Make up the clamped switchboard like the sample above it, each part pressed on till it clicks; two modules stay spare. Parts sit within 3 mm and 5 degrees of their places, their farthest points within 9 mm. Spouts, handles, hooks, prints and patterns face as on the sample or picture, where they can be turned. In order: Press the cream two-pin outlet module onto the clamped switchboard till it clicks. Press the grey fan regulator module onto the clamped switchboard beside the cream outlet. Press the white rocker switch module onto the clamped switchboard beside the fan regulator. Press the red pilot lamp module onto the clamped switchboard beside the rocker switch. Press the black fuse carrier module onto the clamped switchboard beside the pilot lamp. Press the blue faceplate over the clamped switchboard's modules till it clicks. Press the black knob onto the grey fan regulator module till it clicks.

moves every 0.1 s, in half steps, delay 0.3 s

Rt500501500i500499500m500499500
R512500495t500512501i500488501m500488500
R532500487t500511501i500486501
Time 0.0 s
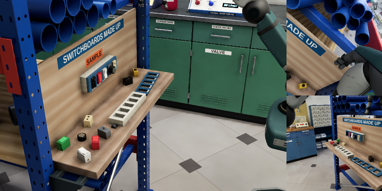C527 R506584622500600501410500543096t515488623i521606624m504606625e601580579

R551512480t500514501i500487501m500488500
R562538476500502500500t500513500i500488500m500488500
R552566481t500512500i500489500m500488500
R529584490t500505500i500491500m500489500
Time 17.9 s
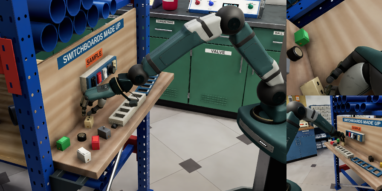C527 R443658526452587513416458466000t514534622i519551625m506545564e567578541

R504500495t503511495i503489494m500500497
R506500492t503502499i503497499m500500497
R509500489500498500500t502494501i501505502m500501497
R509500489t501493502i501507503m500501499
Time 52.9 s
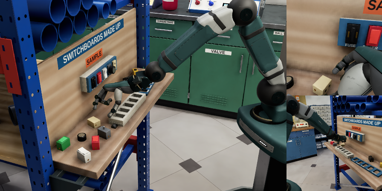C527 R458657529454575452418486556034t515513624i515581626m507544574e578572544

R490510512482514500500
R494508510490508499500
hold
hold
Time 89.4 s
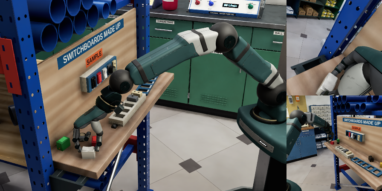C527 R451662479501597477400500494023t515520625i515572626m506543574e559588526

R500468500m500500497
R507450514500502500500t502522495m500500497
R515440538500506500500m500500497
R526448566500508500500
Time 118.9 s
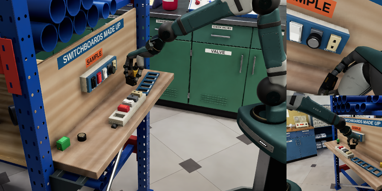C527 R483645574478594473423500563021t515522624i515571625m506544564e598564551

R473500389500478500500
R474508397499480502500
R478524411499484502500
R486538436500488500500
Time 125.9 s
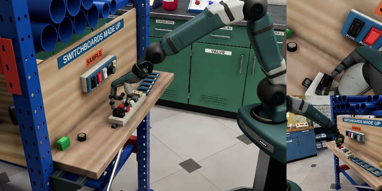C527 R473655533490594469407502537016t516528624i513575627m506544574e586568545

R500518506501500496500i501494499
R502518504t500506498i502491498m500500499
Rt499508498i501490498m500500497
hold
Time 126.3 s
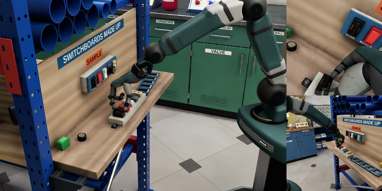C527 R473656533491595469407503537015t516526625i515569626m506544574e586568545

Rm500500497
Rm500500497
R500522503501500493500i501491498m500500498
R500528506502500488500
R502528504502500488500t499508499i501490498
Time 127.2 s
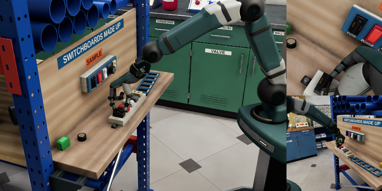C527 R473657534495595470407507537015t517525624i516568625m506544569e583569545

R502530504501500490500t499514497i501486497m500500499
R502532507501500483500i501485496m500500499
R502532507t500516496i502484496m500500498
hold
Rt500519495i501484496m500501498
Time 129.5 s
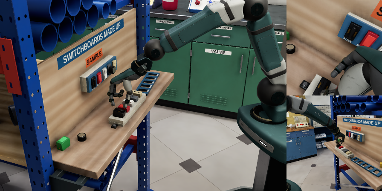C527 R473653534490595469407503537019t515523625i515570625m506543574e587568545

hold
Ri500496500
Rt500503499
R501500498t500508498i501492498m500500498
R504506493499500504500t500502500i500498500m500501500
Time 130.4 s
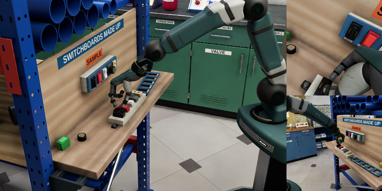C527 R473654533489594469407501537005t516532624i516563625m506543573e587568545

hold
Rt499496501
hold
R499512502501500498500t499495501
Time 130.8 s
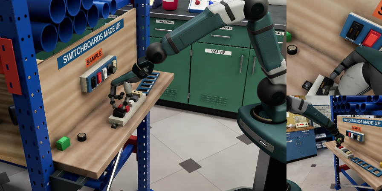C527 R473654533487594468407500537009t516530624i515565625m507543574e587568545

R499514502502500488500
R497514503502500478500
R497512503501500483500t498494502
hold
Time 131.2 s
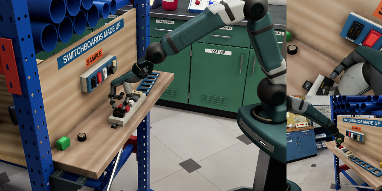C527 R473654533488594468407501537009t516530624i515565626m507543575e586568545

hold
Rt499499500i499500500
hold
R502510501501498496500t499500499
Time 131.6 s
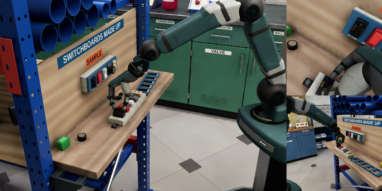C527 R472655533497595469408509537013t515526625i516565625m506543575e583569545

R499516502502498486500
R499522502502498478500
R500522500501500483500
R503518500501500490500t500501500i500499500
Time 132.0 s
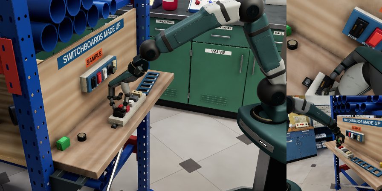C527 R472655533499595469408510537012t515527625i515565625m507543575e583569545

Rt501506499i501495499m500500499
Rt500510498i501491498m500500497
Rt500512497i501489497m500500498
R502506501t500508498i501493498
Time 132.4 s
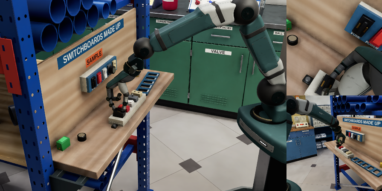C527 R472656533507595470409518536013t515526624i515566625m507543575e579571545

R499496502500500500500t500502500i500499500m500500501
R500488500500500513500t500498500i500503500m500500502
R504480498498502524500t500497500i500504500
R506484500497502519500
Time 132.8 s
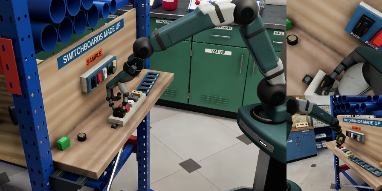C527 R472656533508595470409519536012t515527624i515565625m507543573e579571545

hold
hold
hold
hold
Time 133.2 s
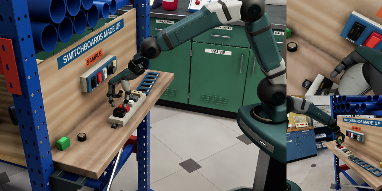C527 R472653533496595469407508537016t515525624i515569625m507543574e584569545

hold
R507506498499500510500t500504500i500497500
R512510495497500519500
R508512496498500514500t500501500i500499500
R497514500t500506499i500494499m500500499
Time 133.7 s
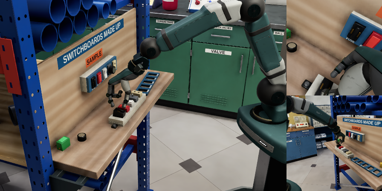C527 R472653533495595469407507537017t515524624i515569625m507543574e584569545

Rt500501500i500498500m499500500
R499506502t500506499i500496499m500500499
Rt500508499i501495499m500500498
Rt500509498i501494498m500500497
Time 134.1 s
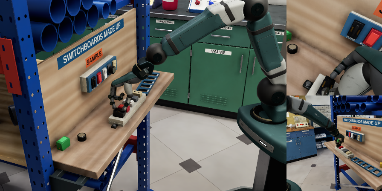C527 R473655532487594468407500537012t516527624i516565625m507543574e587568545

R497508500500500497500t500510498i501494499m500500497
R496508502502500488500t500510497i501493498m500500497
R494510500503500481500t500511497i501492498m500500497
R497510500502500486500t500511497i501491497m500500497
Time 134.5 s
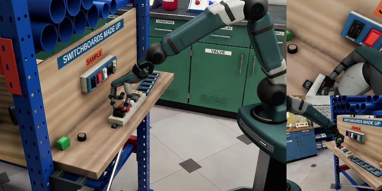C527 R473655532487594468407500537011t516528624i516564624m506543572e586568545

R500510500501500493500m500500497
Rt500511497i500493498m500500497
Rm500500497
R501512498501500496500m500500497
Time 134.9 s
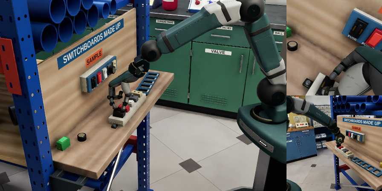C527 R472655533495595469407508537009t516529624i516563624m506544568e584569545

R500518500502500488500m500501498
R498524499503500481500t501510498m500501498
R500526500501500483500
hold
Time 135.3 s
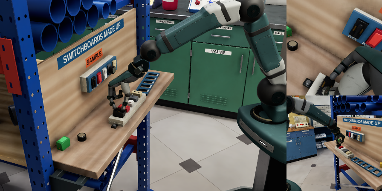C527 R472655533497595469407509537010t516529624i516563624m507544564e583569545

hold
R503528497502500488500i500494499
R501532496501498483500t500510497
R501532496500498484500t500508498i500496500
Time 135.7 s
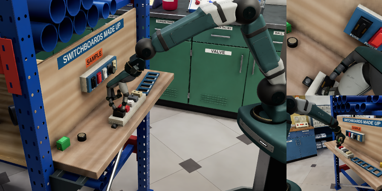C527 R472656533503595470408515537010t516528624i516562624m507545563e580570545

R504528495501500490500t500505499i500498500m500500501
Rm500500503
hold
Rm500500503
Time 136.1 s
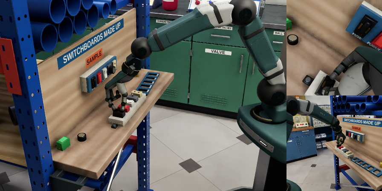C527 R471656533509595470409520536010t515529624i515563624m507545563e577572545

R504530493501500493500
R503534490499500492500m500500502
hold
hold
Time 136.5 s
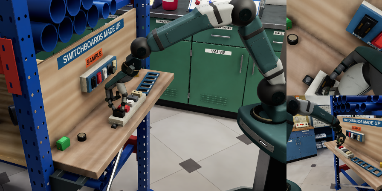C527 R471656533510595470409521536010t515529624i515563624m507544566e577572545

R501512498t500503499
R500500503501500496500t500501500i500499500
R506498518503500497500t500499500i500501500
R513500537504498501500t500497500i500504500
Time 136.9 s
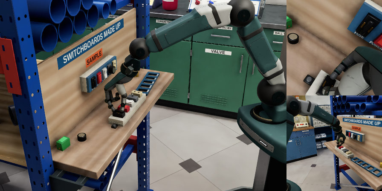C527 R471657533511595470410522536010t515529624i515564624m507544567e576573545

R524500565509494505500t500494500i500506500
R531498584512494507500t500482500i500519501m500500502
R535498595513494506500t500478500i500521501m500499504
R535500595515494504500i500517501m500499505
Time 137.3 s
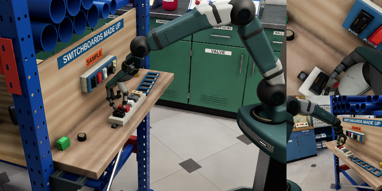C527 R473657538512595473409522536013t515527624i515566624m507544567e577572546

R534500596516494506500m500500504
R537500596516494506500m500500503
R537500596517494504500
R536500598519494503500
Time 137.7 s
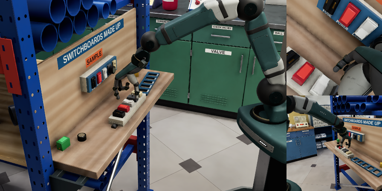C527 R480657558508598483407514533044t515506624i515588625m507543572e584569550

R536502600517496501500
R537500599517496501500
R536500598519496503500
R536500598520496501500
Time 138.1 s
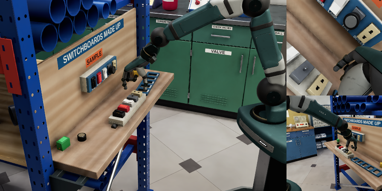C527 R487657578506600496405507530047t515504624i515589626m507543574e590567553

R536502598518496500500
R534506591517498499500
R526516566514498499500
R515524538i500501500
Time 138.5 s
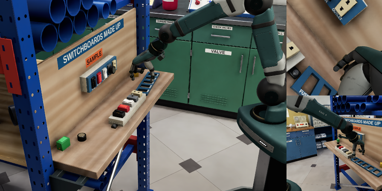C527 R495657599505599509404502528047t515504624i515589626m507543574e594566556

R509518518
hold
hold
hold
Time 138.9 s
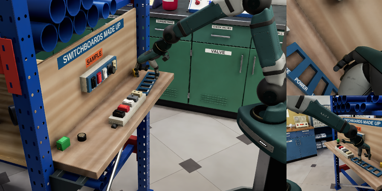C527 R499660610505598517404500527047t515504624i515589626m507543574e594566559

R500514503500500500500t500503501i500497500
R502526501t500507500i500496500
R500530500t500502500i500497500
R500526500t500506500i500495500
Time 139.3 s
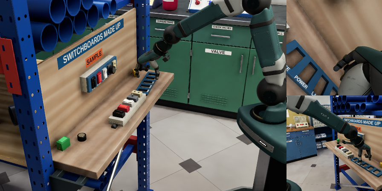C527 R499661611505598517404500527047t515504624i515590626m507543574e594566559

R500516500t500498500i500500499
Ri500501500
hold
R500500500
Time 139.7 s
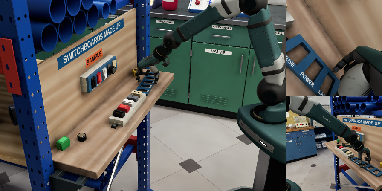C527 R500667611505598517404500527039t515510624i515584626m507543574e591567561

Rt500505500i500495500
Ri500496500
Rt500505500i500496500
Rt500504500i500495500
Rt500501500i500498500
